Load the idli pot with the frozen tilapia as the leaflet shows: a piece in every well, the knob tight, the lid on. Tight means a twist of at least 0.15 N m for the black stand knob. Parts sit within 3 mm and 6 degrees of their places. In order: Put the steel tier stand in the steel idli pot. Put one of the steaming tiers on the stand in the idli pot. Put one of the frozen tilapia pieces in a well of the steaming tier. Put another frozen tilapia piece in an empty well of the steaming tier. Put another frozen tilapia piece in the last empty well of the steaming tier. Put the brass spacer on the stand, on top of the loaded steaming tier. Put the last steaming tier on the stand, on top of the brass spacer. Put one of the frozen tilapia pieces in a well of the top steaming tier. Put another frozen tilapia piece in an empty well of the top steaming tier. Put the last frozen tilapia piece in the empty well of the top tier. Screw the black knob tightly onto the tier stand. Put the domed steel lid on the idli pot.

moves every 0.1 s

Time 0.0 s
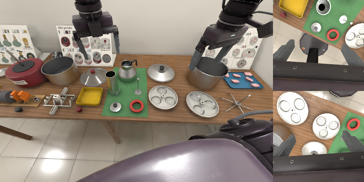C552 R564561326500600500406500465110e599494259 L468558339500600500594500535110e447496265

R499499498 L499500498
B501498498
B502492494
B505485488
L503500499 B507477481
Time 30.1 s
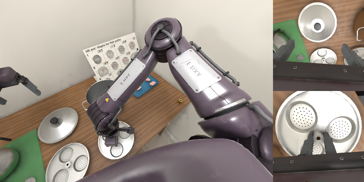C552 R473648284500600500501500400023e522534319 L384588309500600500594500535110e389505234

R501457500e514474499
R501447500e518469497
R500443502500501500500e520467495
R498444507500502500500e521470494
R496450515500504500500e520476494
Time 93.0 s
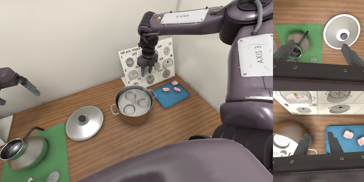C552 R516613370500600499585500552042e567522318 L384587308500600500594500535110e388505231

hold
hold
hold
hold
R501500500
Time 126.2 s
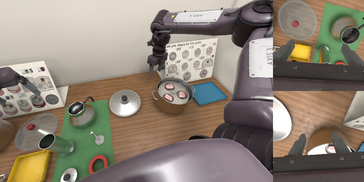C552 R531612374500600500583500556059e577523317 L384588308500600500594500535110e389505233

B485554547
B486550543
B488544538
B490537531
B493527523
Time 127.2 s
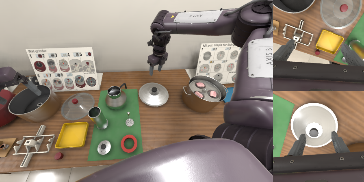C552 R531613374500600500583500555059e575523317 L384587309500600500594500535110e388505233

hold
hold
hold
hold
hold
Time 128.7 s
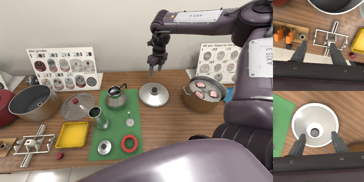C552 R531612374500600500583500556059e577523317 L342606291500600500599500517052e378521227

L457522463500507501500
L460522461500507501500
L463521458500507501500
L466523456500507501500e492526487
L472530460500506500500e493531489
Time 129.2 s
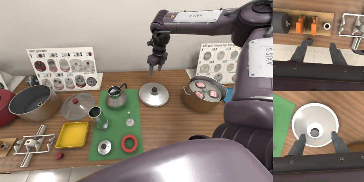C552 R531612374500600500583500556059e576523317 L320620269500600500600500504052e373534218

L478539466500504500500e495529495
L487544479e497525503
L495543492500501501500e498523508
L500532498
L502519499
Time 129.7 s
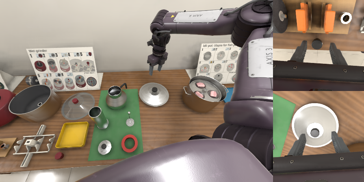C552 R531612374500600500583500556059e577523317 L315642261500600499600500500052e371547218

L502507500
hold
L502498499
hold
L502499499
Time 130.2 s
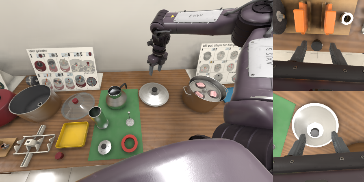C552 R531612374500600500583500556059e576523317 L314643261500600500600500501052e371548218

L501501495
L500504490500499500500
L500511489
L500517492e500513504
L501517496
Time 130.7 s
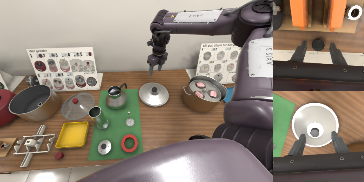C552 R531612374500600500583500556059e576523318 L314649257500600500600500502052e371551217

L501513498
L501506500
L502500499
hold
L502498499500500500468
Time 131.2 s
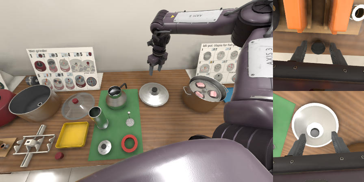C552 R531612374500600500583500556059e576523317 L314652257500600500600500501052e371553218

R501499499 L501499499
hold
hold
hold
hold
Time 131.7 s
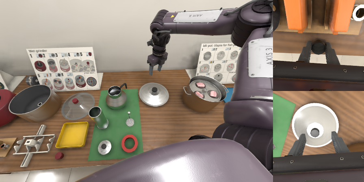C552 R531612374500600500583500556059e576523317 L314652257500600500600500501030e371553218

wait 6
L503498500
hold
hold
hold
L502491499
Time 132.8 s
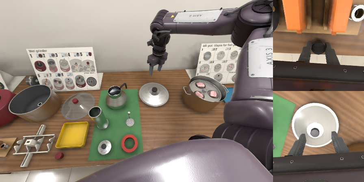C552 R531612374500600500583500556059e576523317 L314652258500600500600500501030e371553218

L502481499
L502467499
L502454500
L504444503
L507443510500500500500
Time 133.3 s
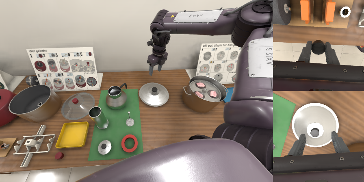C552 R531612374500600500583500556059e577523318 L314632258500600500600500501030e371546213

L513452525e502477517
L520463540e504472529
L525473550e506477534
L529481552e507485536
L534483549e508487532
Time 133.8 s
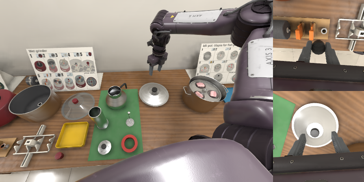C552 R531612374500600500583500556059e576523317 L323614277500600500600500502030e373535225

L540483544e508487526
L547484537e507487517
L553486530e506487511
L557487523e505488506
L560488517e505488504
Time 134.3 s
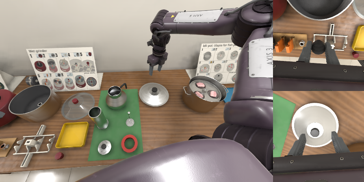C552 R531612374500600500583500556059e576523317 L348606299499600500600501502030e376528230

L561488510e504490502
L561489504e504490501
L557490500e506486502
L550491498e507485503
L536493497e507486503
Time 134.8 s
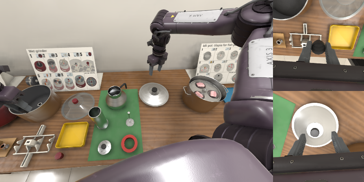C552 R531612374500600500583500556059e576523317 L383600303499600500600501502030e378520229

L522496497e506489504
L510498498e504494504
hold
hold
hold
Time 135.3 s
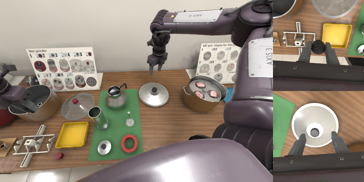C552 R531612374500600500583500556059e576523317 L388599302500600500600500502030e380517229

hold
hold
hold
L500500499
hold
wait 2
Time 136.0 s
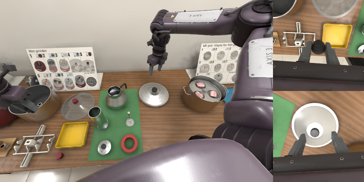C552 R531612374500600500583500556059e576523317 L388599302500600500600500501030e380517229

B500498498
B502490491
B503480481
B504470471
B505460462
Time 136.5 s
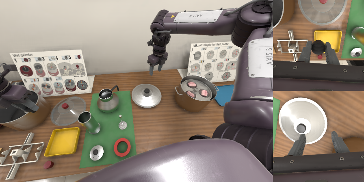C551 R532612374501600500583499556059e578523318 L389600303500600500600500502030e382517230

B506452455
B506447449
B506443445
B506441443
B507440442
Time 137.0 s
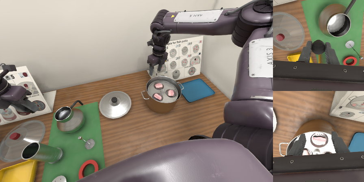C552 R531612374500600500583500556059e571523317 L388599302500600500600500501030e377517224

L501499498 B507442443
B506445447
B505450452
B505457459
B505465466
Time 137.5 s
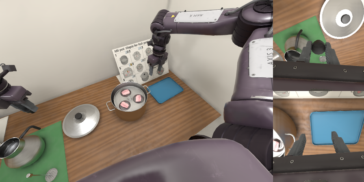C552 R530612373500600500583500556059e572523316 L388599301499600500600501501030e376517225

B504474475
B502485485
hold
hold
hold
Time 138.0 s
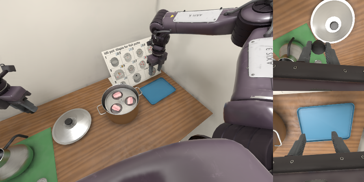C552 R530612374500600500583500556059e576523317 L388599302500600500600500502030e380518228

hold
hold
hold
hold
hold
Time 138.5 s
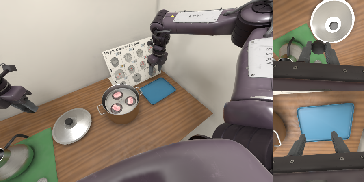C552 R531612374500600500583500556059e576523317 L388599302500600500600500501030e379517228

hold
L506500500
L515501504
L529503509500501500500
L542504514500502500500
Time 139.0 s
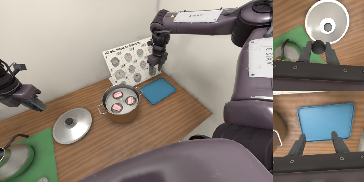C552 R531612374500600500583500556059e576523317 L398600305500600500600500501030e381517232

L552505517500502500500e515494532
L558505518500502499500e519493536
L560505519500502499500e521496538
L559506519501502499500e524499539
L558506518501502499500e528501539
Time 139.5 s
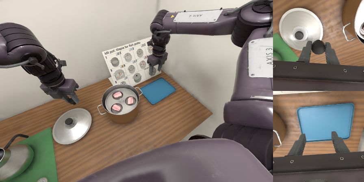C552 R531612374500600500583500556059e576523317 L429604316500600500600500497030e391514251

L558506518500502500500e532502539
L558506519500502500500e536504539
L558506519501502499500e539505536
L558506519501502499500e542506533
L556506518e545508531
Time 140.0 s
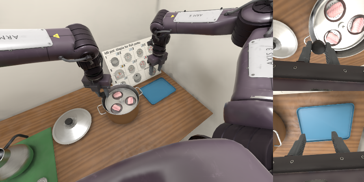C552 R531612374500600500583500556059e576523317 L462608327500600500600500493030e412516270

L549506515501501500500
L539508511501502500500
L523511506
L508512502
L500508500
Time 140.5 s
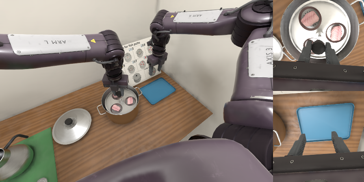C552 R530612374500600500583500556059e575523317 L477614331500600500600500491030e427521279

hold
hold
L500499498
L500500498
L501504500
